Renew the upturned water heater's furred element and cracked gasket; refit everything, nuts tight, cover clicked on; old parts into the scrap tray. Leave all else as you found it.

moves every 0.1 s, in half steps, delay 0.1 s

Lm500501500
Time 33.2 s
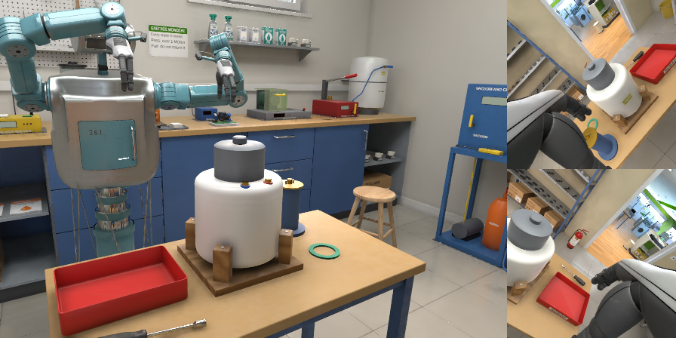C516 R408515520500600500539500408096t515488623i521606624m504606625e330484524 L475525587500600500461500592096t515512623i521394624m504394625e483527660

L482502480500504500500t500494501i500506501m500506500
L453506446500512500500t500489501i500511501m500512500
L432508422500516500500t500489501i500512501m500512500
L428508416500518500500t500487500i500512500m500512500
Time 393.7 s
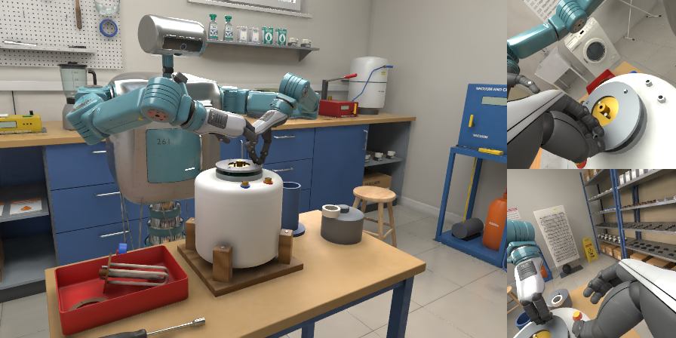C516 R492542460520557579597500475036t515521624i524572625m506572625e404534469 L506561494500600500586500551000t516462624i525445625m507449625e549530571

L500504498500598500500e456492422
L500504500500598500500
L500504500500590500500t500494498i499504499m500502499
L500504500502558500500t500498500i499501500m500501500
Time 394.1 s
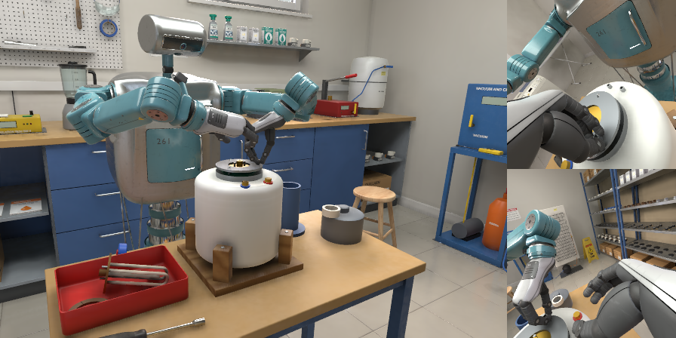C516 R492542460520557579597500475036t515521624i524572625m506572625e404534469 L506561494499600499599501484000t516462624i525445625m507449625e540530556

L500502500502524498500t500501500i500499500m500499500
Lt500501500i500499500m500498500
Lt500502500i500498500m500497500
Lt500502499i500498499m500497500
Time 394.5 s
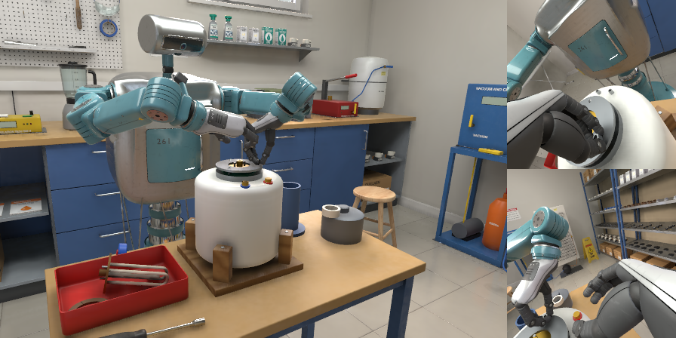C516 R492542460520557579597500475036t515521624i524572625m506572625e404534469 L506561494500600500594500467002t516463624i525443626m506449624e534529549

Lt500506500i500494500m500491501
Lt500505500i500493500m500488501
Li499495500m500488500
Li499500500m500494500
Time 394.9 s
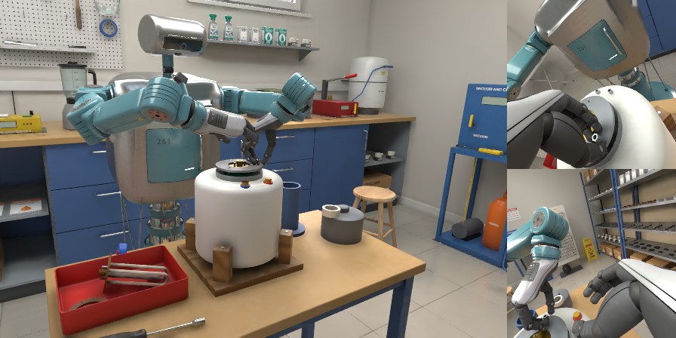C516 R492542460520557579597500475036t515521624i524572625m506572625e404534469 L506562494500600500594500467015t516468624i525437625m506439625e534529549

L500500498m500499500
L495500490m500502500
L492500481t499500500
L490498475m500502500
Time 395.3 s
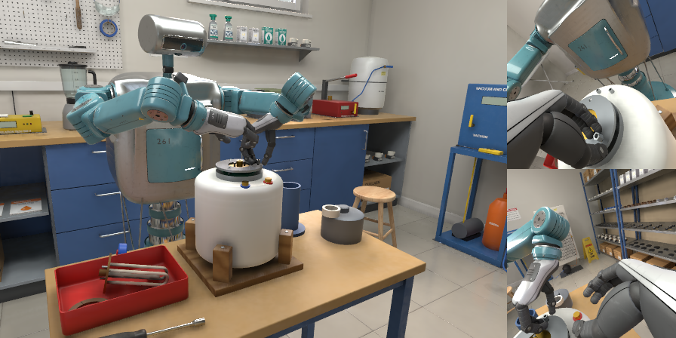C516 R492542460520557579597500475036t515521624i524572625m506572625e404534469 L506562493500600500594500467017t516469624i524438625m506436625e534529549

L490498475
L493500485
L497500494
hold
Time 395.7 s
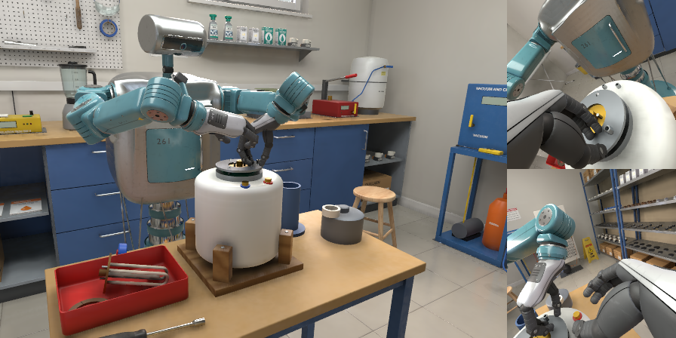C516 R492542460520557579597500475036t515521624i524572625m506572625e404534469 L504561489500600500594500467016t515469624i524438625m506438625e529528545

hold
hold
L528500515
L549500533
L529500553e547506552
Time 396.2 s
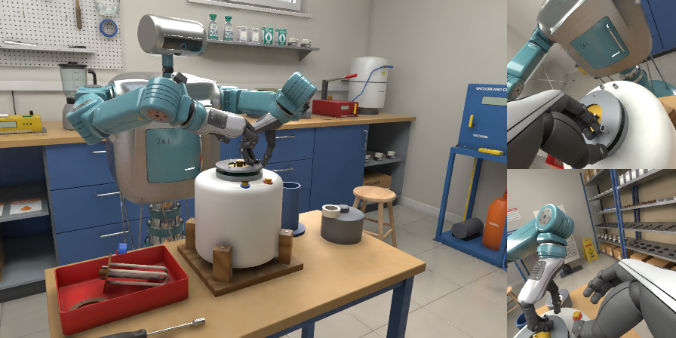C516 R492542460520557579597500475036t515521624i524572625m506572625e404534469 L507561490500600500594500467017t515469624i524435626m506438625e530528546

L498502560
L465502535i499506499
L451498495i500501500
L471500453
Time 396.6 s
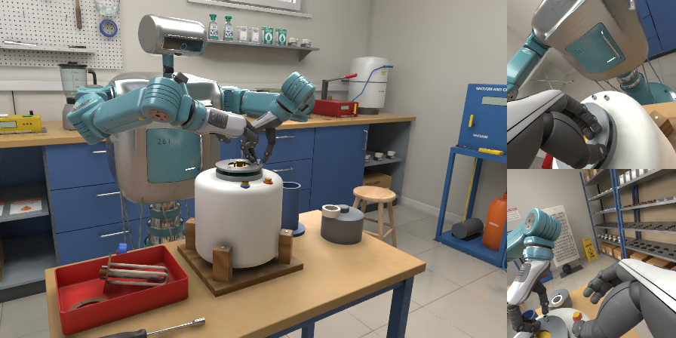C516 R492542461520557579597500475036t515521624i524572625m506572625e404534469 L505561498500600499594500467016t515469624i524438625m506437625e538530554

L508502439
L537502468t492496499
L550500515
L529500549t500499500e543504548
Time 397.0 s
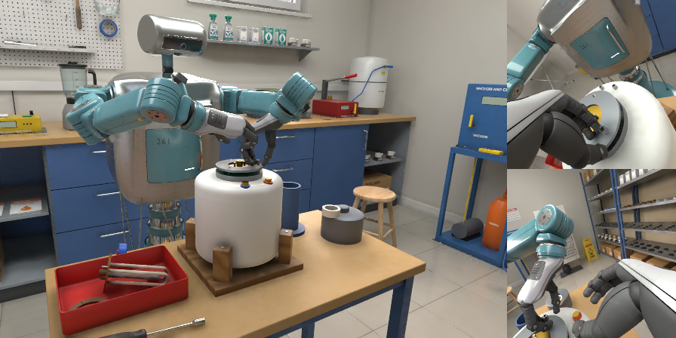C516 R492542460520557579597500475036t515521624i524572625m506572625e404534469 L507561490499600500594501467018t515469624i524435626m506438625e531528546

L498502562
L465502535i499505498
L453500492i500501500
L473500452
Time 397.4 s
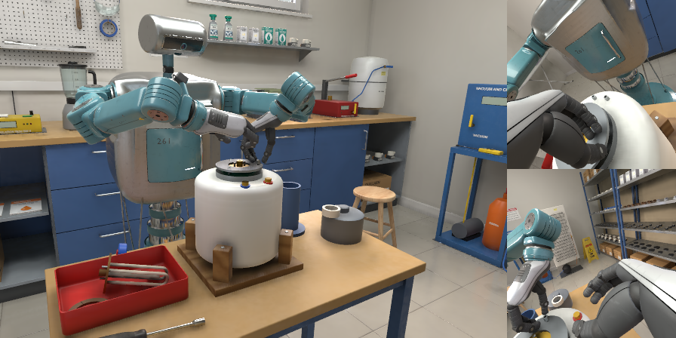C516 R492542461520557579597500475036t515521624i524572625m506572625e404534469 L505561498500600499594500467015t515468624i524438625m506437625e538530554

L508502441
R500500498 L535500469t492497499
L550500515
L529500549t499499500e543504548
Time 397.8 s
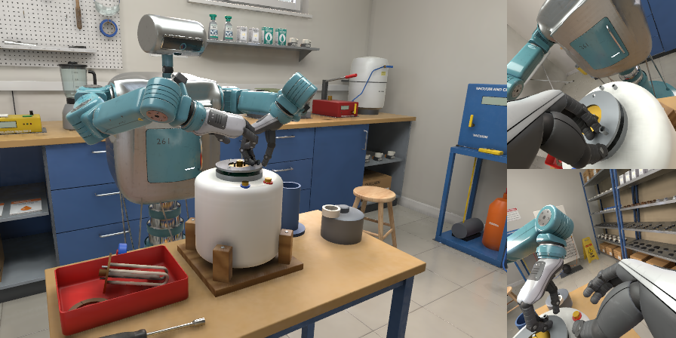C516 R492542460520557579597500475036t515521624i524572625m506572625e404534470 L507561490499600500594501467018t515469624i524435626m506438625e531528546

L498502560i499507498
L467502533
L451500491
L471500453
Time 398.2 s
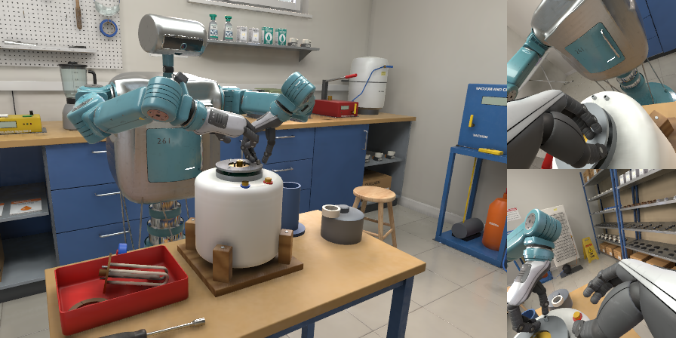C516 R492542460520557579597500475036t515521624i524572625m506572625e404534470 L505561498500600500594500467015t515468625i523438625m506437625e538530554

L508502441t499499499i500499500
L537502470t492496498
L550500515t497498499
L529498549t499500500e543504546
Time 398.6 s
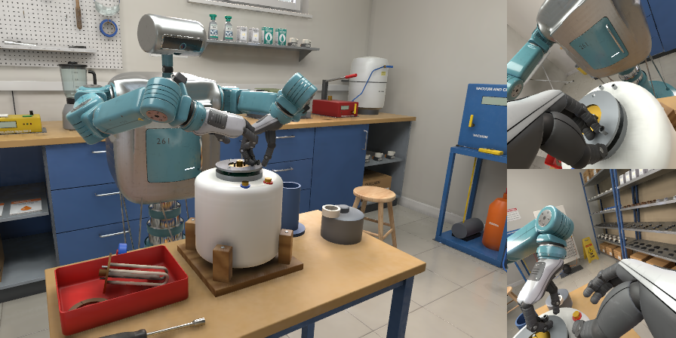C516 R492542460520557579597500475036t515521624i524572625m506572625e404534470 L507562490499600500594501467017t515469624i523435626m506438625e531529546

L498502560i500507499e547508554
L467502535t501500500i500505499m501500500
L453500492t501500500i500501500
L471500453
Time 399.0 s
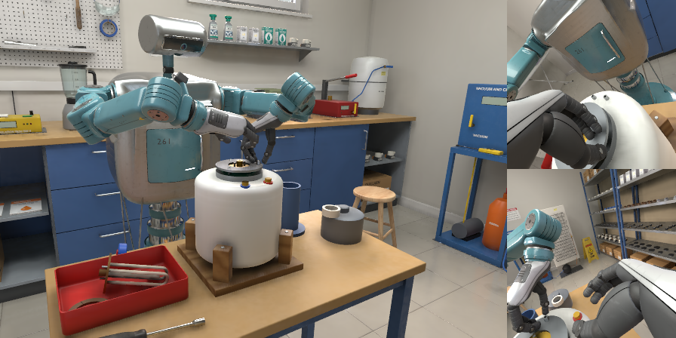C516 R492542460520557579597500475036t515521624i524572625m506572625e404534469 L505561498500600500594500467016t515469624i524438625m506437625e538530554

L508500441
L537500468t492496499
L550500515
L529500549t499499500e543504548
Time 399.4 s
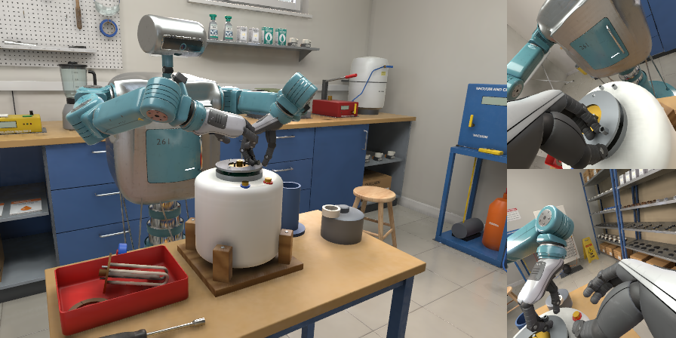C516 R492542460520557579597500475036t515521624i524572625m506572625e404534469 L507561490499600500594501467018t515469624i523435626m506438625e531528546

L498504560
L465504535t501500500i500506499
L451500493i500502499
L473500452
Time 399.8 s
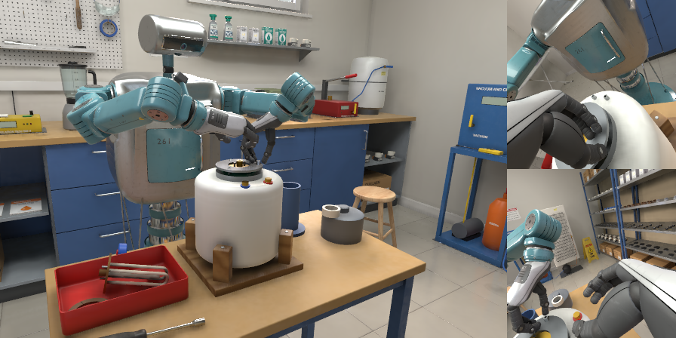C516 R492542460520557579597500475036t515521624i524572625m506572625e404534469 L505562498500600500594500467016t515469624i524439625m506437625e538530554

L508500441i500499500
L533502471t491496500
L546500516t497498500
L529500549e543504548
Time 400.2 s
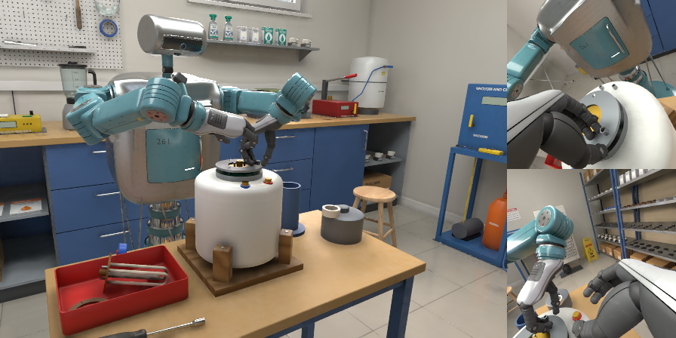C516 R492542460520557579597500475036t515521624i524572625m506572625e404534469 L507562490499600500594501467017t515469625i524436626m506438625e531529546

L502502558
L471502533i500504499
L457500488i500501500m501502500
L473500450
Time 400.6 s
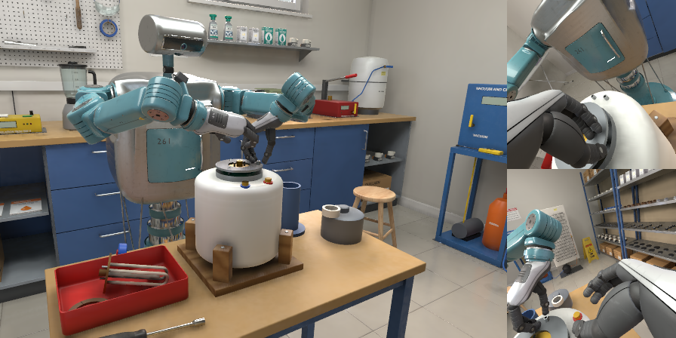C516 R492542460520557579597500475036t515521624i524572625m506572625e404534469 L505562498500600500594500467016t515468625i524438625m506437625e538530554

L502500440
L508502457
Lm499499500
hold
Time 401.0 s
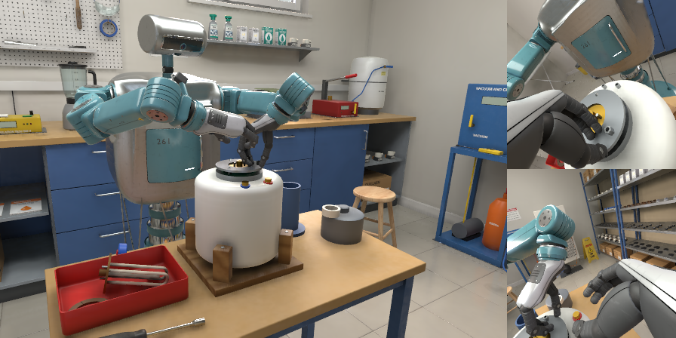C516 R492542460520557579597500475036t515521624i524572625m506572625e404534469 L504562489500600500594500467016t515469625i524438625m507438625e530528545

hold
hold
L500482500i500499500
L496466502500496500500t500501500i500498500
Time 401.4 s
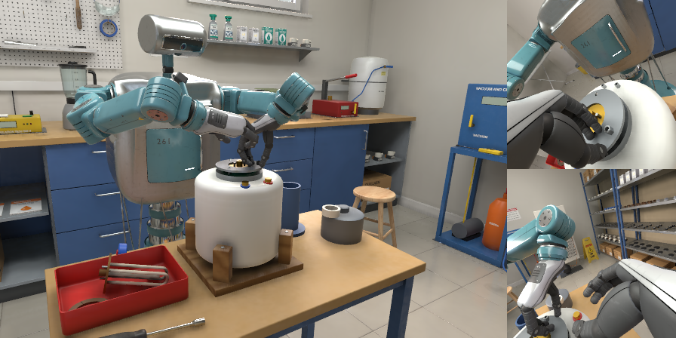C516 R492542460520557579597500475036t515521624i524572625m506572625e404534469 L504562489500600500594500467016t515469625i524438625m506437625e530528545

L480474520500476500500e533490535
L462492542500456500500i500499500e563508570
L453502559500440500500e571520588
L442502568500430500500e565518596
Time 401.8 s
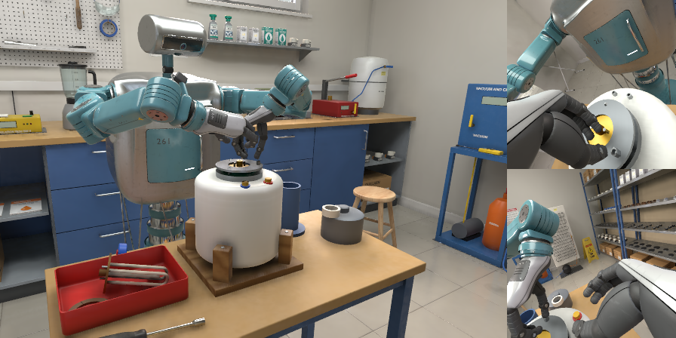C516 R492542460520557579597500475036t515521624i524572625m506572625e404534469 L499557494501600500599499488018t515470625i524437625m506437625e536527551

L435504573500424502500e558506599
L433504575500422502500
L440512566500430504500
L460530544498456504500
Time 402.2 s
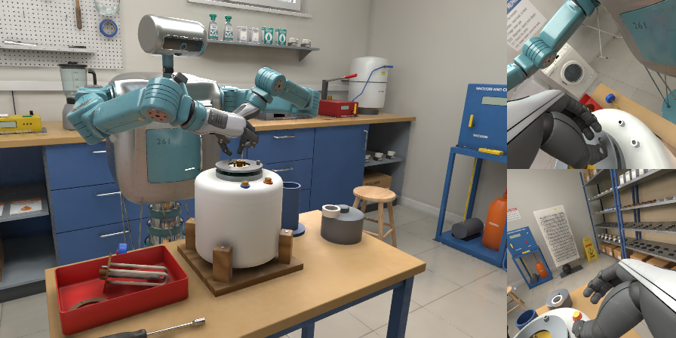C516 R492542460520557579597500475036t515521624i524572625m506572625e404534469 L487558509502600500591499541018t515470625i524437625m506437625e548528570

L482538520500480504500
L495524507500492502500
hold
L500500500500500500500
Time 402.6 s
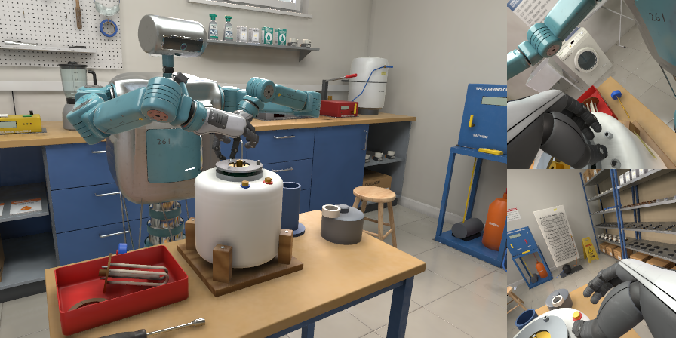C516 R492542460520557579597500475036t515521624i524572625m506572625e404534469 L483564513500600500584500554018t515470625i524437625m506437625e551530577

L500500500
hold
L494508503
L486516505
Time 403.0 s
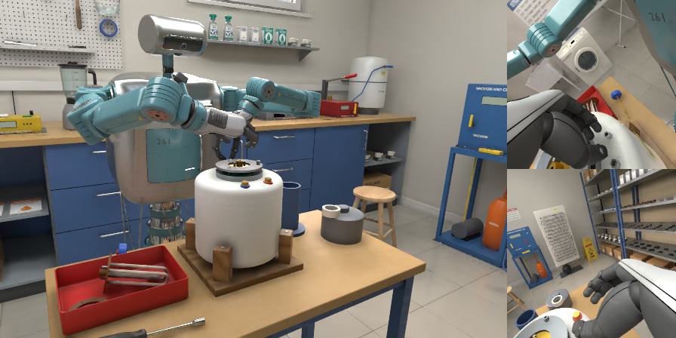C516 R492542460520557579597500475036t515521624i524572625m506572625e404534469 L483564514500600500584500554018t515470625i524437625m506437625e551530577

L484520506
L490520505
L494518503
L498516500
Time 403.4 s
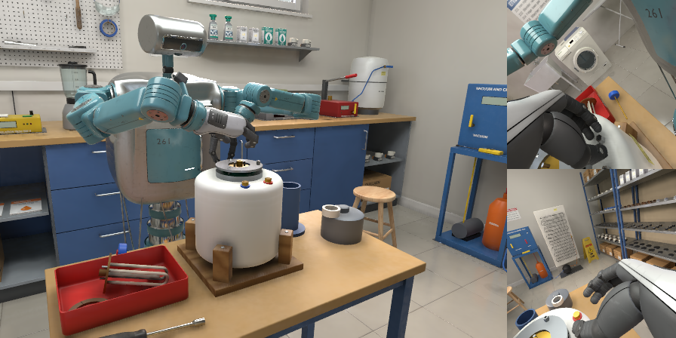C516 R492542460520557579597500475036t515521624i524572625m506572625e404534469 L480568515500600500584500554018t515470625i524437625m506437625e551531577

L500510500
hold
L500502500
Lt500495500i500504500m500504500
Lt500494500i500505500m500505500
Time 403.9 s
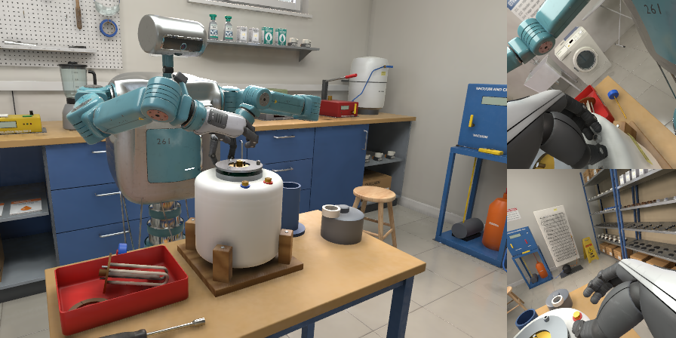C516 R492542460520557579597500475036t515521624i524572625m506572625e404534469 L480570515500600500584500554018t515470625i524437625m506437625e551532577

hold
Lt500494500i500505500m500505500
L500502500t500494500i500505500m500505500
Lt500494500i500505500m500505500
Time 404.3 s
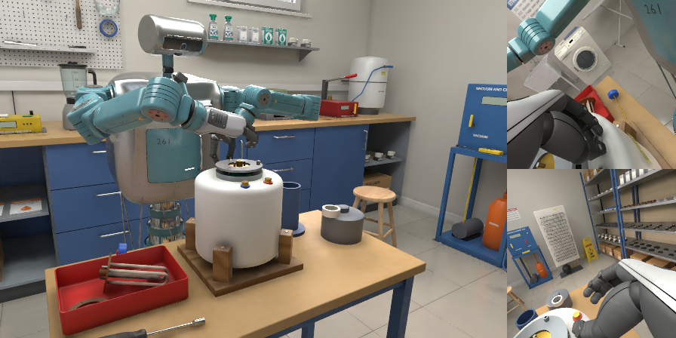C516 R492542460520557579597500475036t515521624i524572625m506572625e404534469 L480570515500600500584500554007t515464625i524442625m506443625e551532577

Lt500493499i500506500m500505500
Lt501495498i499501499m500501499
Lt501491497i499502498m500502498
Lt501488496i498504498m500504497
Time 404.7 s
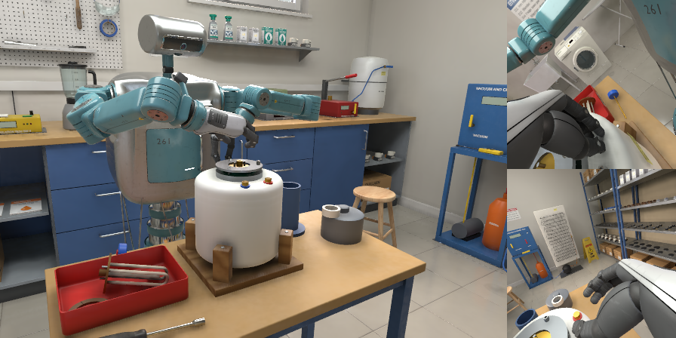C516 R492542460520557579597500475036t515521624i524572625m506572625e404534469 L480570515500600500584500554001t515462625i524445626m506446626e551532577

Li499505498
hold
hold
L500486500
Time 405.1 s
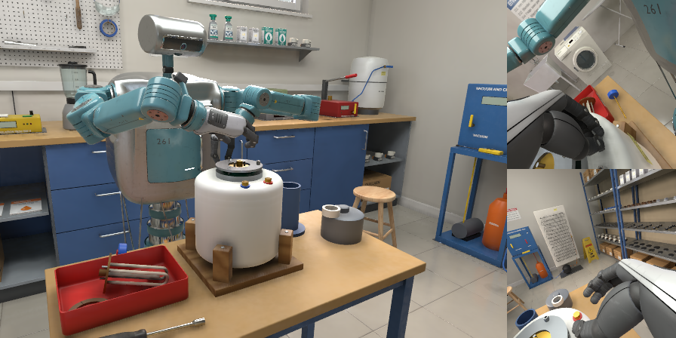C516 R492542460520557579597500475036t515521624i524572625m506572625e404534469 L480570515500600500584500554000t515460625i524445625m506446625e551532577

L500466500
L500444500e497466494
L501436492500498500500
L510456457500484500500
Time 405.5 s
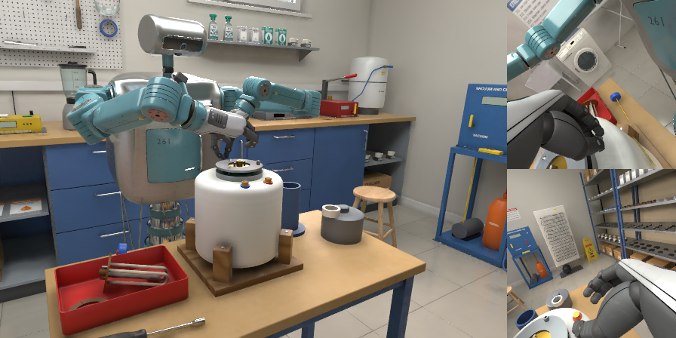C516 R492542460520557579597500475036t515521624i524572625m506572625e404534469 L480561515500600500584500554000t515460625i524445625m506446625e551529576

L520486420500470500500
L527502399500464500500
L526504397500462500500
L523504405500464500500e475488452
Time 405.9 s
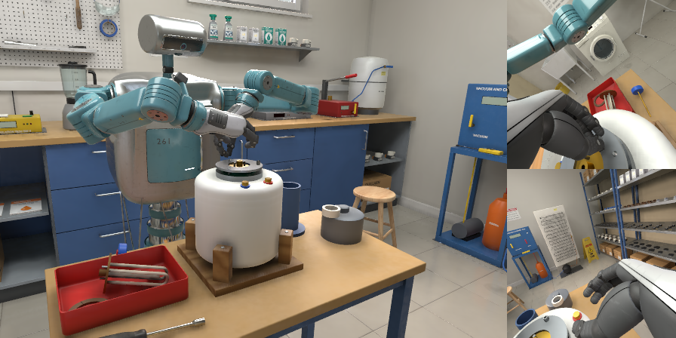C516 R492542460520557579597500475036t515521624i524572625m506572625e404534469 L484558498500600500571500570000t515460625i524445625m506446625e547525569

L518506418498470498500e478486462
L513510447498480498500
L506514477498490500500
L501514494
